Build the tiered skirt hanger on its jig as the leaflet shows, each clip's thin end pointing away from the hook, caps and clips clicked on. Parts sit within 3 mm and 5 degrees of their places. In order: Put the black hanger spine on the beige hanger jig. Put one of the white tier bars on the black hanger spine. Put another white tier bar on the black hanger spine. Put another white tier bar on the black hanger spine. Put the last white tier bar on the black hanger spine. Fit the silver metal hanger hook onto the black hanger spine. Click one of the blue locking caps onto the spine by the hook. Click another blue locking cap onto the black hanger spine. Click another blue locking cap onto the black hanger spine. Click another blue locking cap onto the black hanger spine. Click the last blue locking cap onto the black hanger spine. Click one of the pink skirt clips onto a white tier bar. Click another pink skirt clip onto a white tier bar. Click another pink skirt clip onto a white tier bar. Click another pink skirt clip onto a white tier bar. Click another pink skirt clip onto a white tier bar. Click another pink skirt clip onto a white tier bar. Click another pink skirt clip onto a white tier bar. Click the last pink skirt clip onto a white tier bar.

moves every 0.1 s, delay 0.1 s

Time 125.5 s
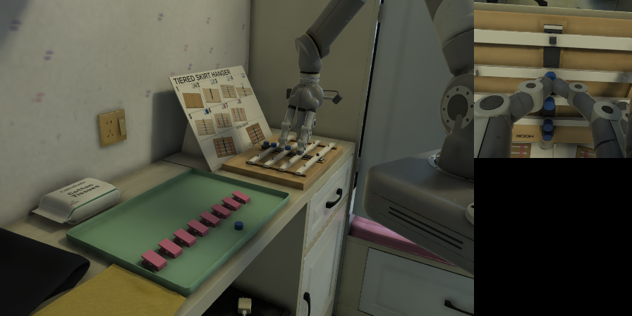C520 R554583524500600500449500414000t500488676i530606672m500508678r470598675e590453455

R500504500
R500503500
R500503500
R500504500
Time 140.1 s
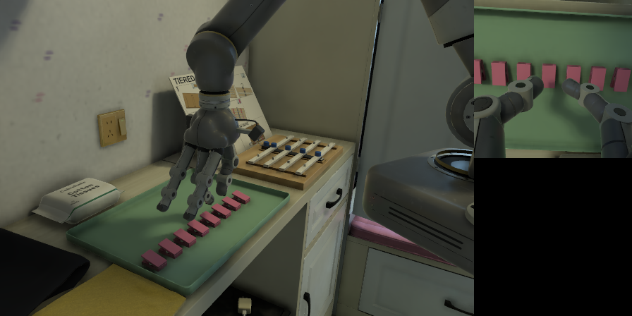C520 R488580419501600500449501414022t500476676i530624657m500522679r470625657e559444417

R468500460
R469500460e477510486
R469501459e477512484
R470503460e477514486
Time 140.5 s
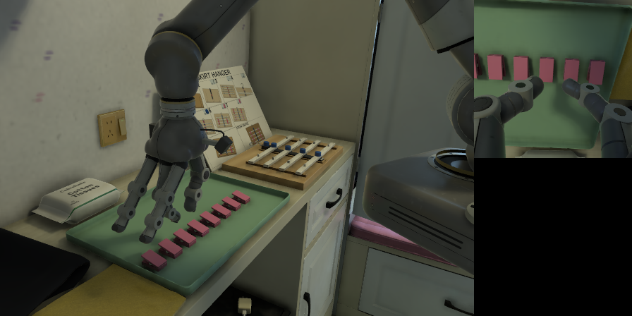C520 R475580403501600500449501414022t500476676i530624657m500522679r470625657e551447413

R475505468
R481507477
R490509488
R497509496
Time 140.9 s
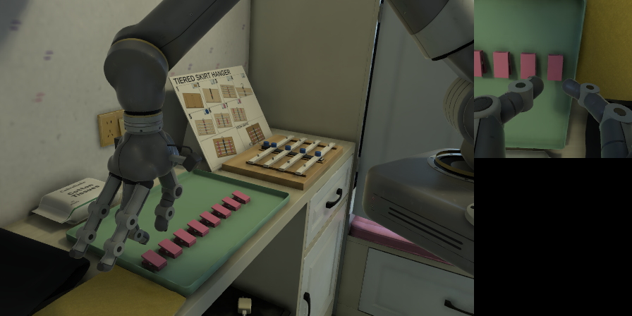C520 R465584390501600501449501414022t500476676i530624657m500522679r470625657e541455407

R500506500
hold
hold
hold
R500510500t500506500m500494500
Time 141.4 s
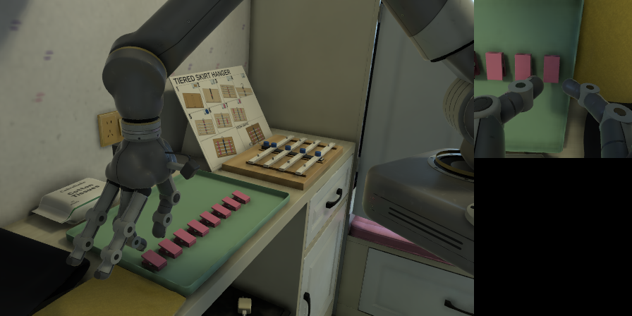C520 R465585389501600500449501414022t500476676i530624657m500522679r470625657e540455408

R500519500499500501500
R500518500m500494500
R500511501t500506500m500494500
Rt500506500m500494500
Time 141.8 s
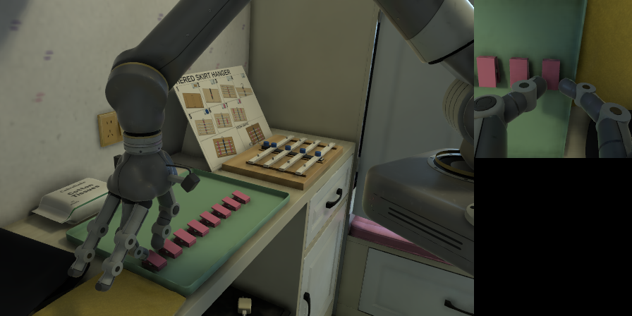C520 R465592389500600499449499414012t500481676i530624657m500516679r470625657e537458408

R500501500m500494500
Rt500506500m500494500
Rt500506500m500495500
Rt500503499i500499500m500494498
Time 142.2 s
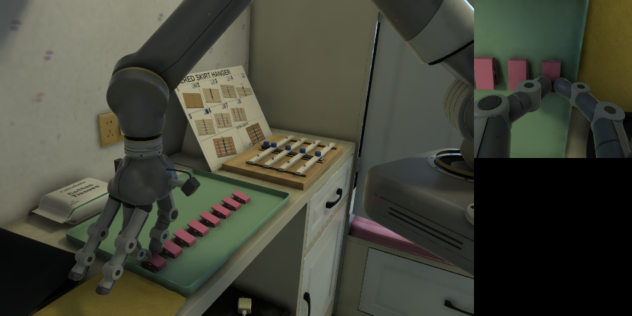C520 R465592389500600499449499414001t500487676i530624657m500511679r470625657e537458408

Rt500506497i500497503m500490495r500497502
R501498500t500508496i500493506m500486493r500493506
R501494500i500492506r500493506
R501484501i500491507r500492506
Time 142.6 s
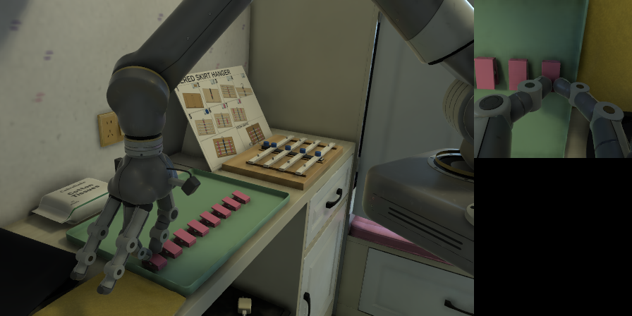C520 R465591389500600499449499414000t500487677i530618663m500510679r470619661e538457408

R503474504i500492506r500492506
R512469515r500492506
R522471527i500499501r500492505
R529480535r500492505
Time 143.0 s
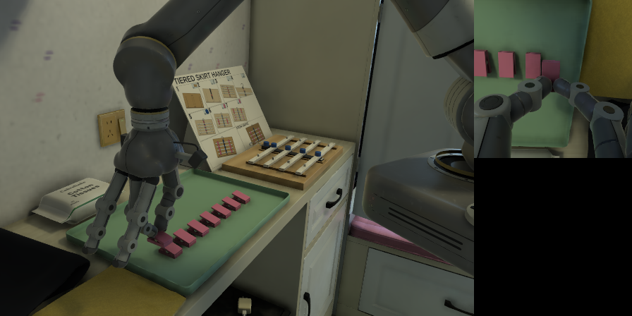C520 R468580394499600499449499414000t500487677i530608670m500510679r470612667e544452409

R532491539r500492505
R534497541r500492505
R534499541
R534500541
